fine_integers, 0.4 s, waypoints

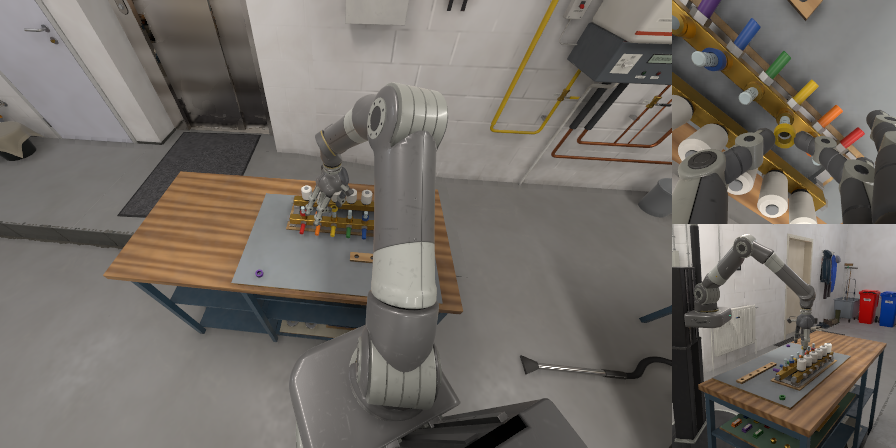R 645 -125 140, 0 -2 -100, -21 98 -2, 20, tips 0 -22 176, 30 98 175, 0 22 178, -30 98 175. Base. Head -22 51. Camera 10 127 862, 59 -24 -77, -38 -92 0
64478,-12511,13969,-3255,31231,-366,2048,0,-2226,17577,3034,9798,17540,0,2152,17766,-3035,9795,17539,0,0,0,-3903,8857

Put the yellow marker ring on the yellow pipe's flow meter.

64515,-12496,12767,-3085,31282,-384,611,0,-1727,17419,3034,9766,17556,0,1401,17531,-3034,9762,17555,18,-5,2,-3897,8857
